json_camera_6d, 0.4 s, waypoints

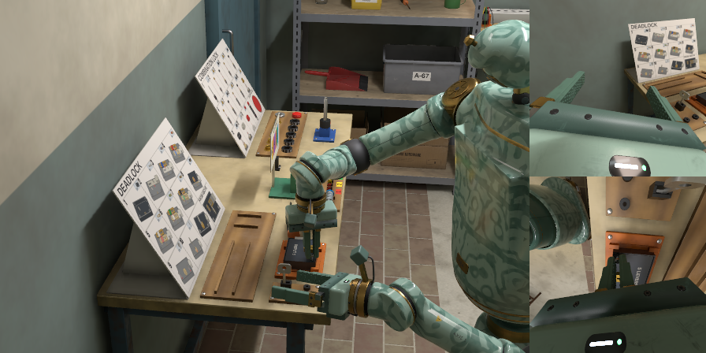R 110 177 1719, 4 90 44, -99 11 -12, 8. L 49 201 1375, -91 -11 40, 41 -12 90, 110. Base. Camera 966, -1 -90 -44
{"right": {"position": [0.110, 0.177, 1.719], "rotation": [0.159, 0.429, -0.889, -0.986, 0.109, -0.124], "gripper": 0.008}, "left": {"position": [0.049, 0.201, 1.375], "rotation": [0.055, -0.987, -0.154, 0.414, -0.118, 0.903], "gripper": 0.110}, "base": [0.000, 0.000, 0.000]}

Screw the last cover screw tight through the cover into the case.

{"right": {"position": [0.110, 0.183, 1.723], "rotation": [0.159, 0.429, -0.889, -0.986, 0.108, -0.124], "gripper": 0.000}, "left": {"position": [0.050, 0.201, 1.375], "rotation": [0.055, -0.987, -0.154, 0.414, -0.118, 0.903], "gripper": 0.110}, "base": [0.000, 0.000, 0.000]}
